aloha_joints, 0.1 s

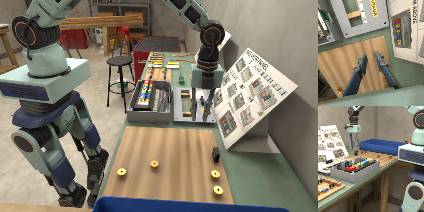R joints 1 48 1 82 0 51 81, 611 -2 103, 0 1 -100, 99 16 0, 27. Torso joints 452. Base. Camera 580 -583 486, -17 83 -53, 98 21 1
[0.017, 0.830, 0.015, 1.427, -0.005, 0.885, 1.412, 0.20, 0.452, 0.000, 0.000, 0.000]

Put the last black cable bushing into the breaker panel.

[0.097, 0.927, 0.014, 1.251, -0.008, 0.959, 1.331, 0.20, 0.452, 0.000, 0.000, 0.000]
